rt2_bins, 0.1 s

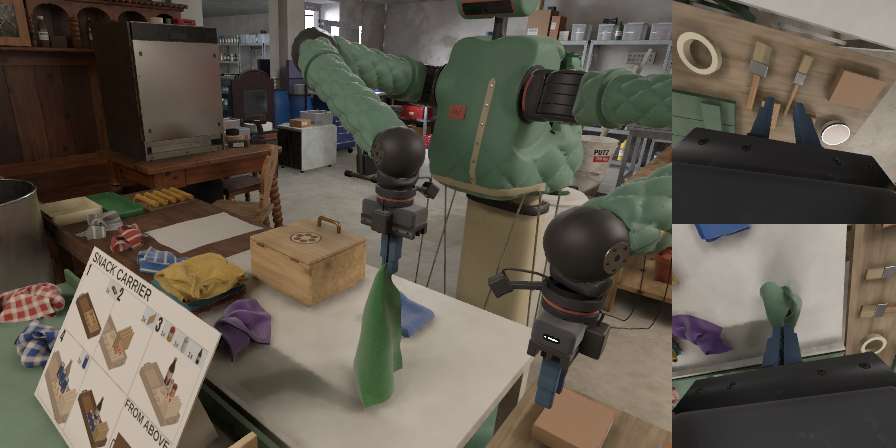R 773 293 263, 1 -1 -100, -14 99 -1, 3. L 797 613 213, 0 -1 -100, -99 -14 0, 28. Camera 1325 798 616, -60 -72 -35, -77 63 2

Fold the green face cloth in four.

0 128 128 128 128 128 128 255 128 128 128 128 128 128 191
